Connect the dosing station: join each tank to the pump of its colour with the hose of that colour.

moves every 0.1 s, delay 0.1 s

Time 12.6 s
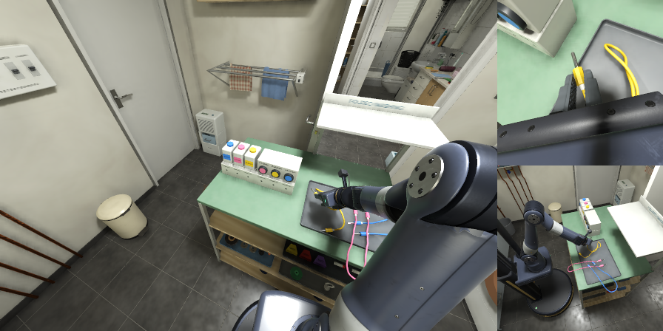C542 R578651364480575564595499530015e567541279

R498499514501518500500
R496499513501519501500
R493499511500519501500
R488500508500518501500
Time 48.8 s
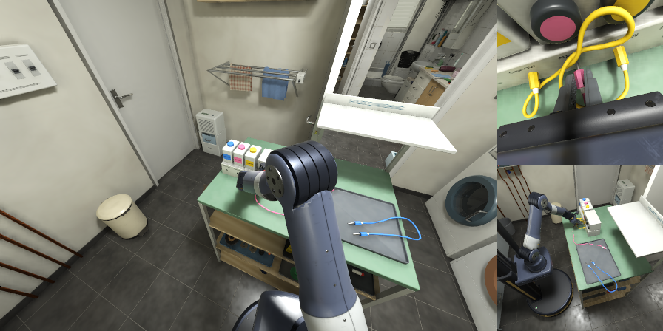C542 R516662388526575560592500460015e525555300

R504499507
R504499507
R505499509
R505499510
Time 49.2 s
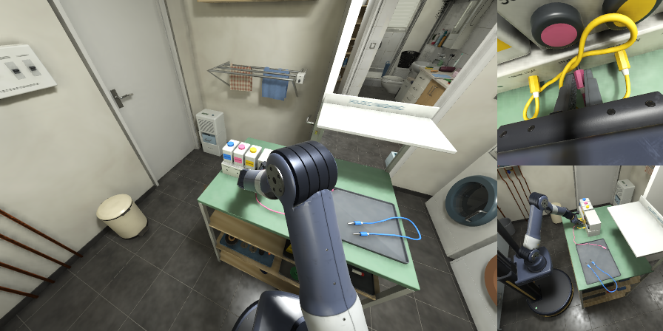C542 R517662390526576560592500460015e526556302

R506499512
R506498511
R505498508
R504498507
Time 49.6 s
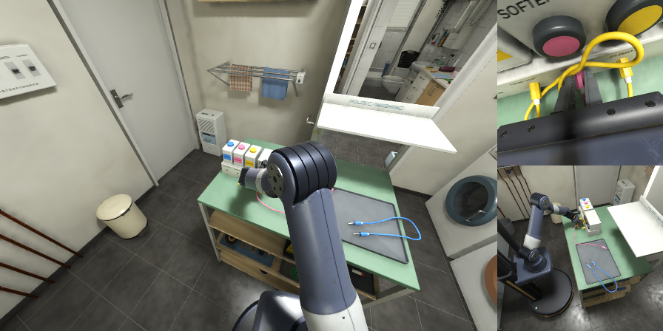C542 R518663392526576560592500460015e526556302

hold
hold
R502499502
R500499498
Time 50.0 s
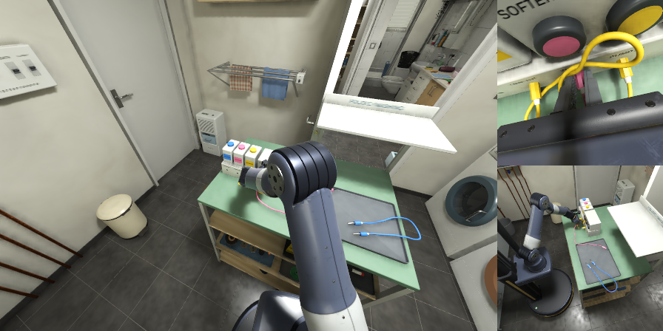C542 R518663392526576560592500460015e526556302

R500499497
hold
hold
R501499499500500500515
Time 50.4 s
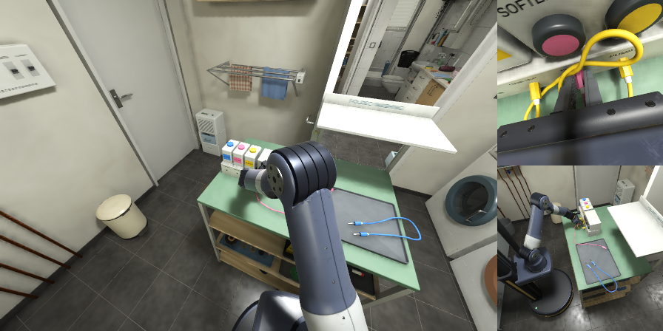C542 R517663391526575561592500460015e526556302

hold
R499495495
R496489490
R492479481
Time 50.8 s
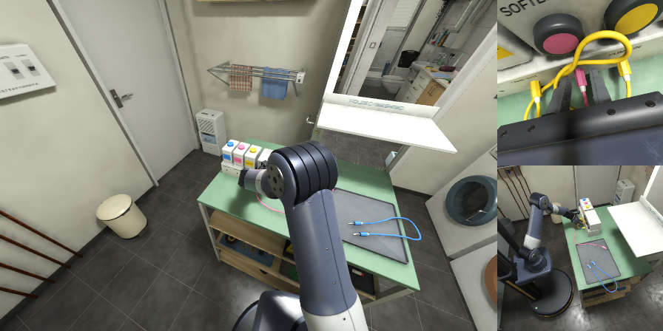C542 R517660389526575561592500460030e526555300

R490471473
R496469469
R507472469
R525482474
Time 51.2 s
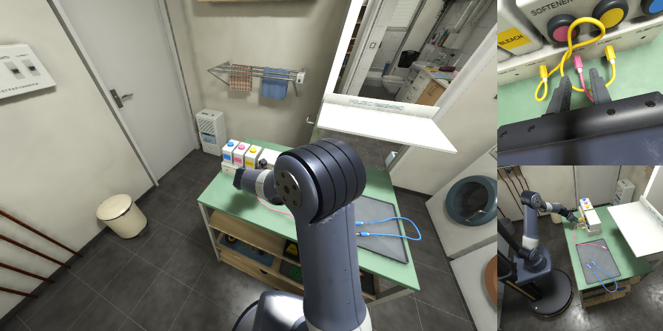C542 R515649379526575561592500460030e527548290

R541492479499502500503
R551499484499508501500
R555502485499514501500
R557504486499517501500
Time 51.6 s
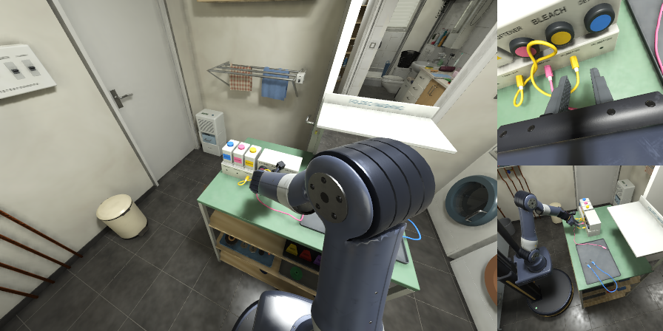C542 R533646371530576558589501454033e535541281

R557504486499518501503
R557504487499518502500
R556505487498518502500
R557506488498518501500
